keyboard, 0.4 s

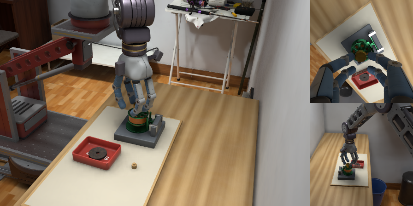R -37 455 756, 0 100 0, 68 0 -73, 29, tips 18 -22 146, 18 22 147, -18 21 147, -18 -21 146. Base. Camera 561, 2 51 86, 100 -4 0

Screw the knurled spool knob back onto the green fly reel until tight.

> d13 r1 s4 q50
